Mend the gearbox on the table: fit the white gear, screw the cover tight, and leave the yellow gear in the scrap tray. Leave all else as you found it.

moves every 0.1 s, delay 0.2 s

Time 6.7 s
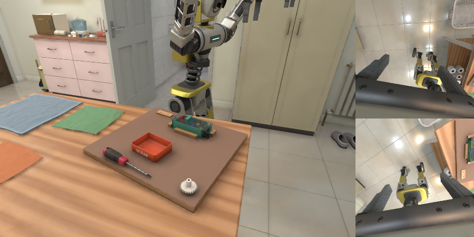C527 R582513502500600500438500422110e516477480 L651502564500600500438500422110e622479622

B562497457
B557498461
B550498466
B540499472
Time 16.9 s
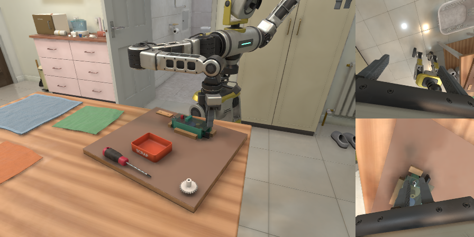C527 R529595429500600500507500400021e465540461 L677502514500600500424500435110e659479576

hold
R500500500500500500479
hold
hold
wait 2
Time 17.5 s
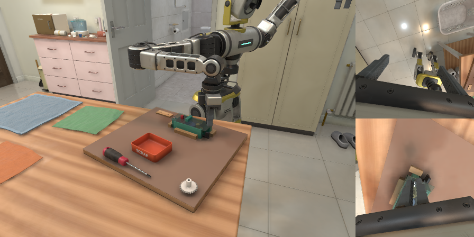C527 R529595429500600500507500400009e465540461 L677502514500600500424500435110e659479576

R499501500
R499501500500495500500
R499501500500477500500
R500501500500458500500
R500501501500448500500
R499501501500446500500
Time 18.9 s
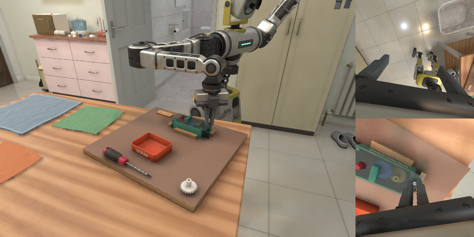C527 R530595429500600500596500529009e465539462 L677502514500600500424500435110e659480576

R499501500500447500500e500502500 Le500499500
R499501500500447500500
R499501500500446500500
R499501500500446500500
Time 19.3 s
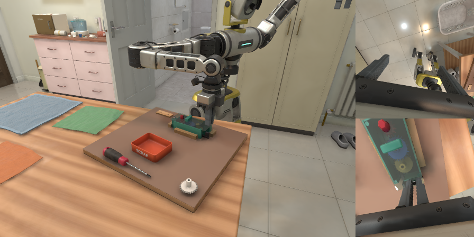C527 R530595429500600500547500588009e465539462 L677502514500600500424500435110e659479576

R499501500500447500500
R499501500500447500500e500502500 Le500499500
R499501500500446501500
R499501500500446501500
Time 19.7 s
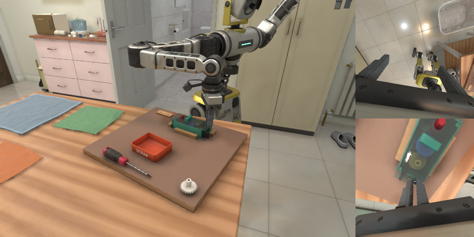C527 R530595430500600500480500598009e465539462 L677502514500600500424500435110e659479576

R499501500500447500500
R499501499500447500500e500501501
R499501499500446500500
R499501499500446500500
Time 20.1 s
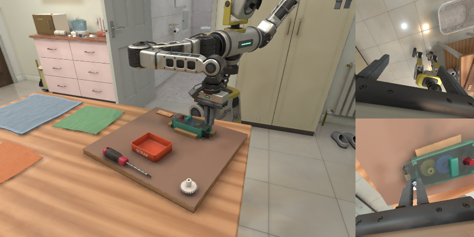C527 R530595430500600500416500555009e465539462 L677502514500600500424500435110e659479576

R500501500500447500500
R500501500500447500500e500502500 Le500499500
R500501500500446500500
R500501500500451500500
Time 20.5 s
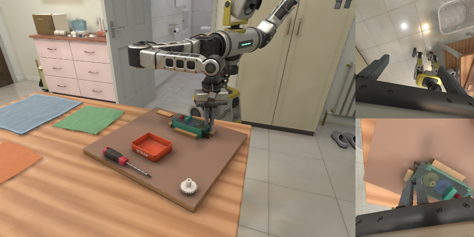C527 R529595430500600500402500479009e465539462 L677502514500600500424500435110e659480576

R500501500500471500500
R500501500500490500500
hold
hold
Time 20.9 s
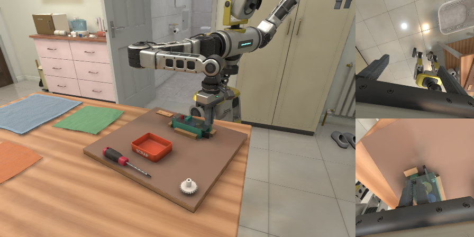C527 R529595430500600500434500425009e465539462 L677502514500600500424500435110e659479576

R500501500500500500510
R500501500500500500509
hold
hold
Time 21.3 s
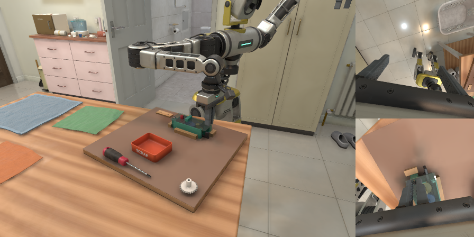C527 R529595430500600500436500423019e465539462 L677502514500600500424500435110e659479576

R500500500500506500500
R500500500500525500500
R500500500500544500500
R500500500500553500500e500503500 Le500499500
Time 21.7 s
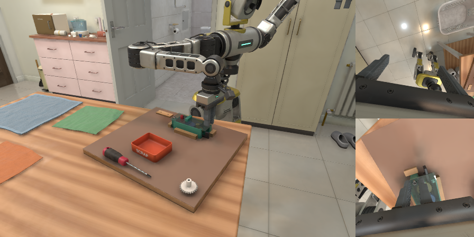C527 R529595430500600500433500426018e465539462 L677502514500600500424500435110e659479576

R500500500500554500500
R500500499500555500500
R500500500500555500500
R501500500500555500500
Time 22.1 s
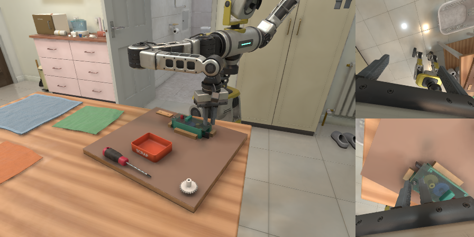C527 R529595430500600500400500497018e465539462 L677502514500600500424500435110e659479576

R500500500500555500500e500502500 Le500499500
R500500500500554500500
R500500500500554500500
R500500500500555500500
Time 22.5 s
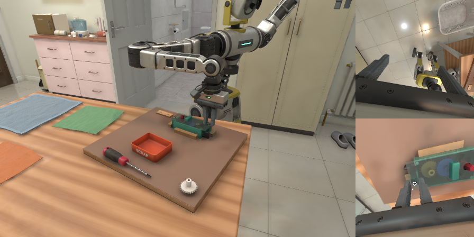C527 R529595430500600500422500563018e465539462 L677502514500600500424500435110e659479576

R500500500500555500500e500501501
R500500500500555500500
R500500500500555500500
R500500500500555500500e500502500 Le500499500
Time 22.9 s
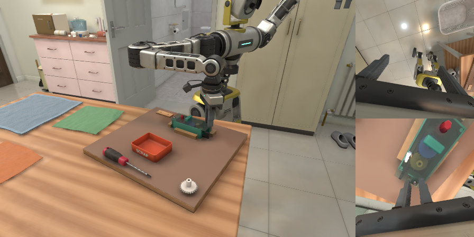C527 R529595430500600500501500600018e465539462 L677502514500600500424500435110e659479576

R500500500500554500500
R500500500500554500500
R500500500500555500500
R500500500500555500500
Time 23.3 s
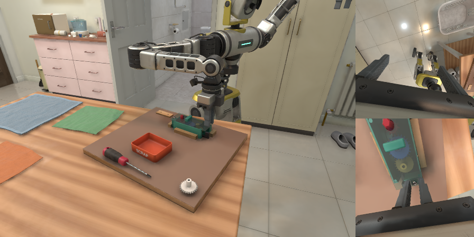C527 R529595429500600500573500569018e465539462 L677502514500600500424500435110e659479576

R500500500500555500500e500502499 Le500499500
R500500500500555500500
R500500500500555500500
R500500500500554500500
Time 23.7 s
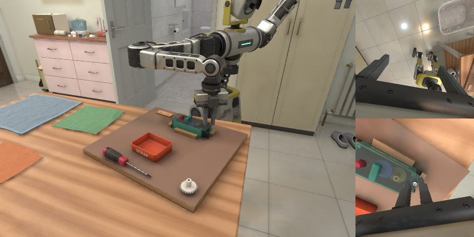C527 R529595430500600500600500505018e465539462 L677502514500600500424500435110e659479576

R500500500500554500500e502502500
R500500500500555500500
R500500500500555500500
R500500500500555500500
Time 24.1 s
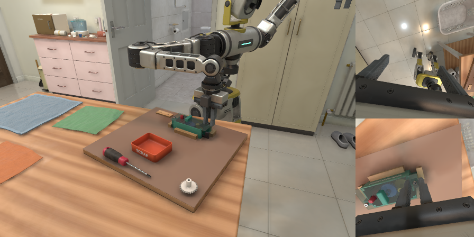C527 R529595429500600500566500424018e465540462 L677502514500600500424500435110e659479576

R500500500501550500500
R500500500501530500500
R500500500500510500500
hold
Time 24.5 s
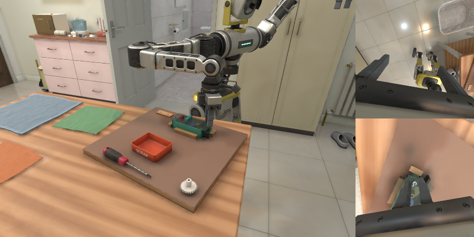C527 R529595429500600500503500400018e465539462 L677502514500600500424500435110e659479576

R500500500500500500500
hold
R500500500500500500490
hold
hold
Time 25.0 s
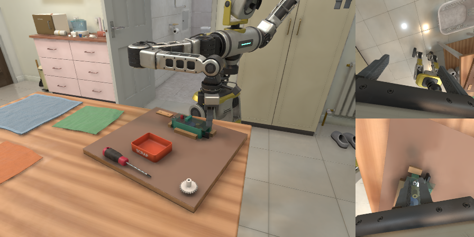C527 R529595429500600500494500400018e465539462 L677502514500600500424500435110e659479576

hold
R500500500500495500497e500504500 Le500499500
R500500500500476500506e500504500
R500500500500456500500
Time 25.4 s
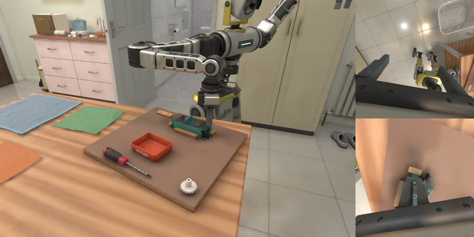C527 R529595429500600500495500400009e465539462 L677502514500600500424500435110e659479576

R500500500500447500500
R500500500500446500500
R500500500500446500500
R500500500500446500500e500501501
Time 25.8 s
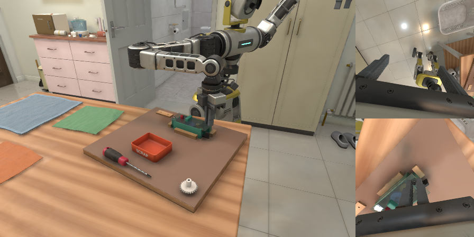C527 R529595429500600500554500416010e465539462 L677502514500600500424500435110e659479576

R500500500500446500500
R500500500500445500500
R500500500500445500500e500502500 Le500499500
R500500500500446500500
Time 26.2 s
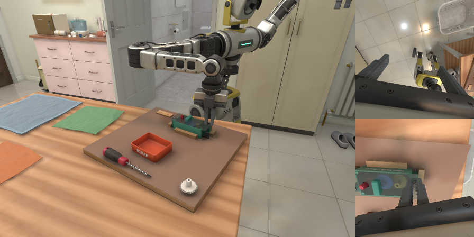C527 R529595429500600500598500480010e465539462 L677502514500600500424500435110e658479576

R499500500500446500500
R499500500500446500500
R499500501500446500500
R499500501500445500500e500501501
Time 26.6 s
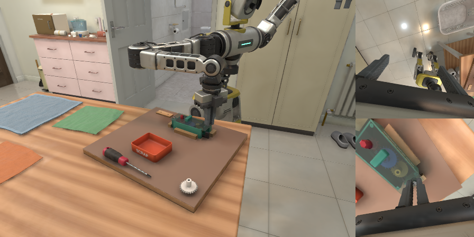C527 R530595429500600500577500564010e465539462 L677502514500600500424500435110e658479576

R499500500500445500500
R499500500500446500500
R499500500500446500500
R499500500500446501500e500502500 Le500499500
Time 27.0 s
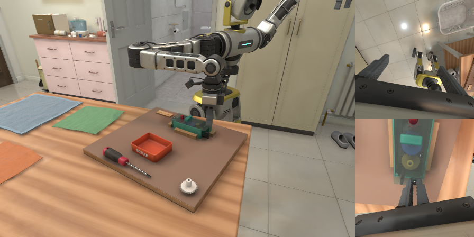C527 R530595429500600500507500600010e465539462 L677502514500600500424500435110e658479576

R499500500500446501500 Le504500501
R499500500500446500500
R499500500500445500500e500500501
R499500500500445500500
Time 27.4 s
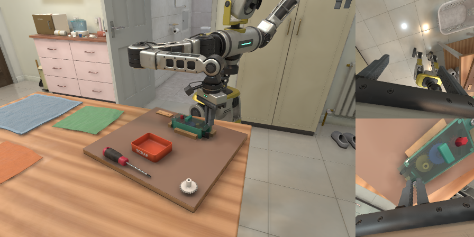C527 R529595430500600500434500575010e465539462 L677502514500600500424500435110e659479576

R499500500500446500500
R500500500500446500500e500501499
R500500500500446501500
R500500500500446501500
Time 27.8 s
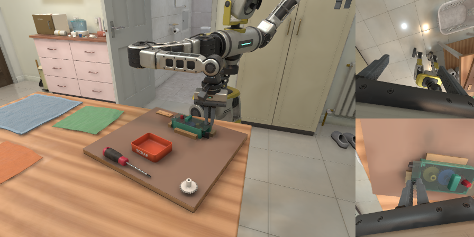C527 R529595430501600500401501514010e465539462 L677502514500600500424500435110e659480576

R500499500500445500500
R500499500500450500500
R500500500500470500500e500503500 Le500499500
hold
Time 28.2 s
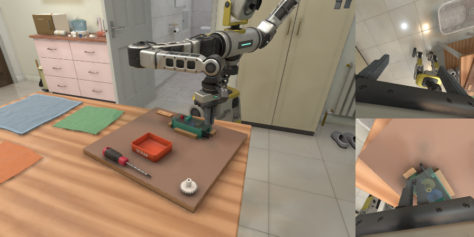C527 R529594430500600500421500439010e465539462 L677502514500600500424500435110e659480576

hold
R500500500500500500500
R500500500500500500510
R500500500500500500509
hold
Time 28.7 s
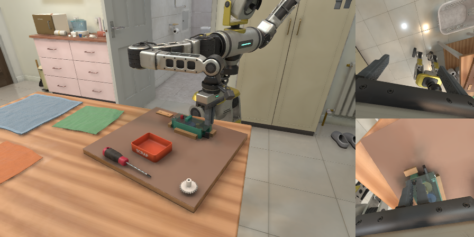C527 R529595430500600500432500427010e465539462 L677502514500600500424500435110e659480576

hold
R500500500500505500500
R500500500500524500500
R500500500500544500500
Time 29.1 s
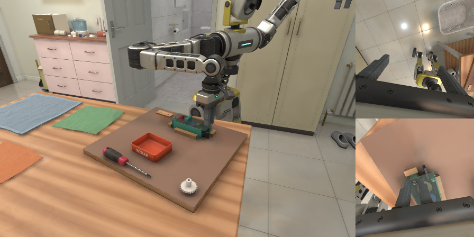C527 R529595430500600500430500428019e465539462 L677502514500600500424500435110e659480576

R500500500500553500500
R500500500500554500500
R500500500500554500500e500503501 Le500499500
R500500500500554500500
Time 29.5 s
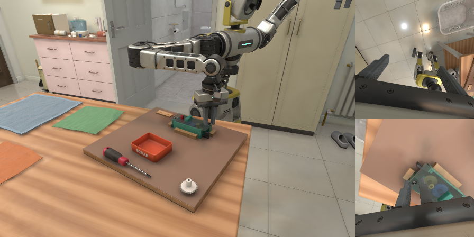C527 R529595430500600500400500491019e465539462 L677502514500600500424500435110e659480576

R500500500500554500500
R500500500500554500500
R500500500499554500500
R500500500500554500500e500502500 Le500499500
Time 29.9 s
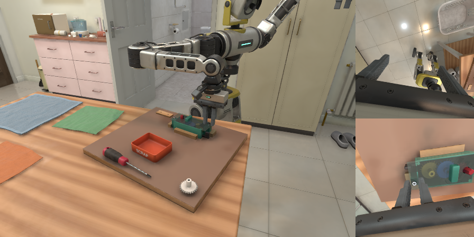C527 R529595430500600500424500565019e465539462 L677502514500600500424500435110e659479576

R500500500500554500500
R500499499500555500500
R500500500500555500500
R500500500500554500500
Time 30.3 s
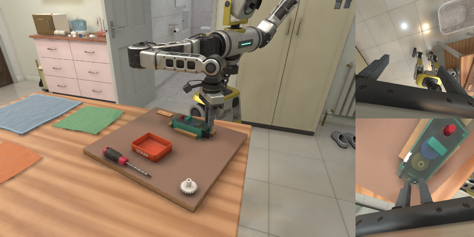C527 R529594429500600500493500600019e465539462 L677502514500600500424500435110e659479576

R500500500500554500500e500503500 Le500499500
R500500500500554500500
R500500500500554500500
R500500500500554500500
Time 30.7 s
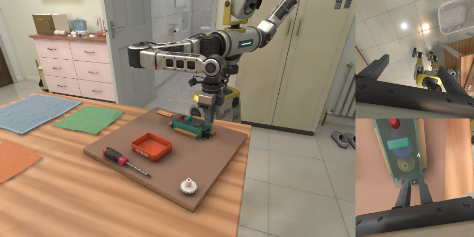C527 R529594429500600500559500581019e465539462 L677502514500600500424500435110e659479576

R500500500500554500500
R500500500500554500500e500501501
R500500500500555500500
R500500500500555501500
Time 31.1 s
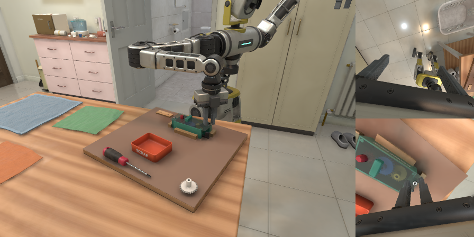C527 R529595429500600500599500514019e465539462 L677502514500600500424500435110e659479576

R500500500500554501500e500502499 Le500499500
R500500500500554500500
R500500500500554500500
R500500500500554500500
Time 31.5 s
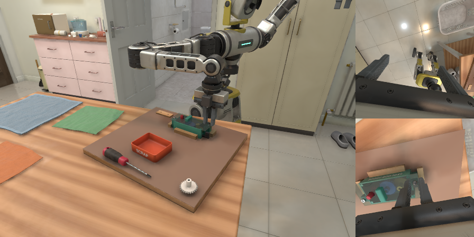C527 R529594429500600500579500439019e465539462 L677502514500600500424500435110e659479576

R500500500500554500500
R500500500500549500500e500502501
R500500500500530500500
R500500500500511500500
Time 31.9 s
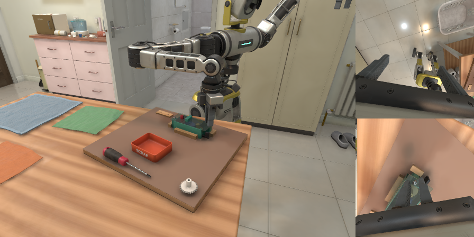C527 R529595429500600500504500400019e465539462 L677502514500600500424500435110e659479576

hold
hold
R500500500500499500490
hold
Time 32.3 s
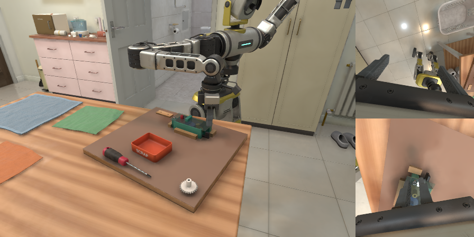C527 R529594429500600500495500400019e465539462 L677502514500600500424500435110e659479576

R500500500500500500500
hold
R500500500500495500497
R500500500500476500500
R500500500500456500500
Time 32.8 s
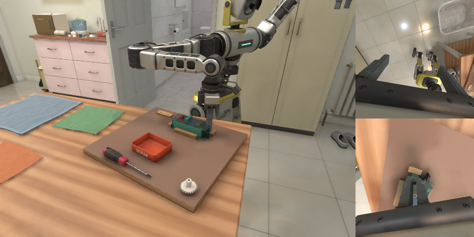C527 R529594429500600500495500400010e465539462 L677502514500600500424500435110e659479576

R500500500500447500500
R500500500500446500500e500502500 Le500499500
R500500500500446500500
R500500500500445500500
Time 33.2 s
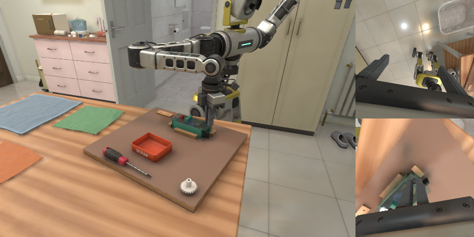C527 R529594429500600500547500411009e465539462 L677502514500600500424500435110e659479576

R500500501500445500500
R500500501500446500500
R500500500500446500500e500502500 Le500499500
R500500500500445500500
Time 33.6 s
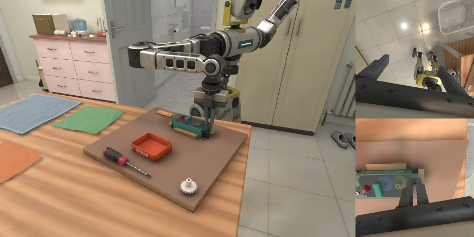C527 R529594430500600500598500482009e465539462 L677502514500600500424500435110e659479576

R499500500500445500500
R499500500500446500500
R499500500500446500500e500502500 Le500499500
R499500500500446500500
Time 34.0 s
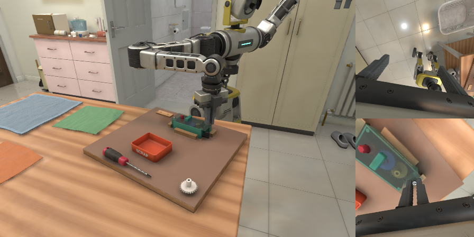C527 R530594429500600500582500558009e465539462 L677502514500600500424500435110e659479576

R499500500500446500500
R499501500500445500500
R499501500500445500500
R499500500500446501500e500501501
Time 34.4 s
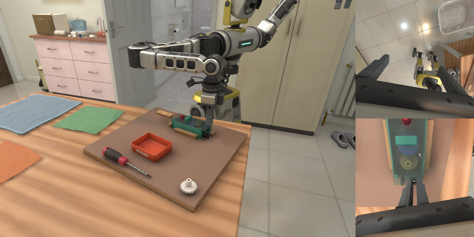C527 R530594429500600500516500599009e465539462 L677502514500600500424500435110e659479576

R499500500500446501500
R499501500500445500500
R499501500500445500500e500502501 Le500499500
R499501499500446500500
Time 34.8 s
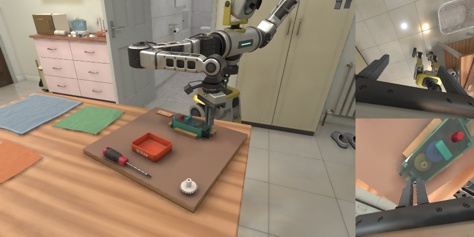C527 R530594430500600500448500586009e465539462 L677502514500600500424500435110e659479576

R499501499500446500500
R499501499500446500500
R500501499500446500500
R500501499500445500500e500501500
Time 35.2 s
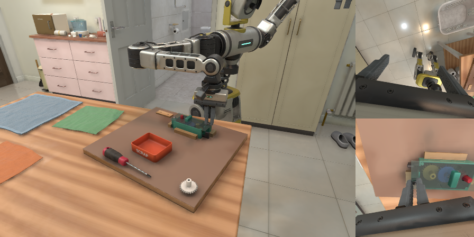C527 R529594430500600500403500522009e465539462 L677502514500600500424500435110e658479576

R500501499499445500500
R500501500500451500500
R500501500500470500500
hold
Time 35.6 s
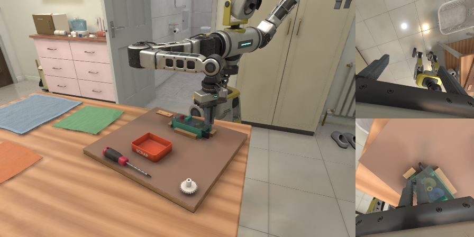C527 R529594430500600500416500445009e465539462 L677502514500600500424500435110e658479576

hold
R500501500500500500509
hold
hold
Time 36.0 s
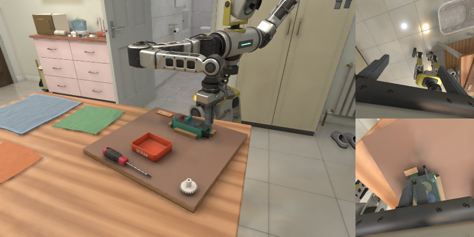C527 R529594430500600500434500425009e465539462 L677502514500600500424500435110e658479576

hold
hold
R500500500500514500500
R500500500500536500500e500503499 Le500499500
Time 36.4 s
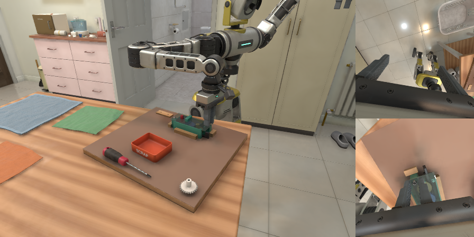C527 R529595430500600500434500425018e465539462 L677502514500600500424500435110e658479576

R500500500500550500500
R500499499500554500500
R500500500500555500500
R501500500500555500500
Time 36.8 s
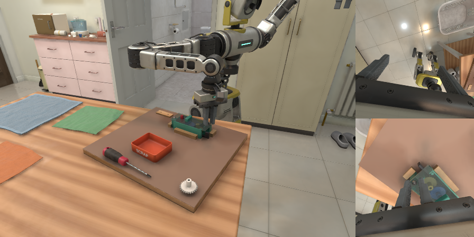C527 R529595430500600500405500469018e465539462 L677502514500600500424500435110e658479576

R500500500500554500500e500502500 Le500499500
R500500500500554500500 Le504501501
R500500500500555500500
R500500500500555500500
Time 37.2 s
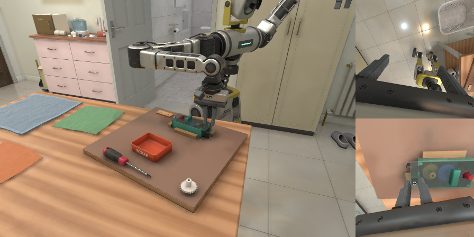C527 R529594429500600500417500556018e465539462 L677502514500600500424500435110e659479576

R500500500500554500500e501503501
R500500500500554500500
R500500500500555500500
R500500500500555500500
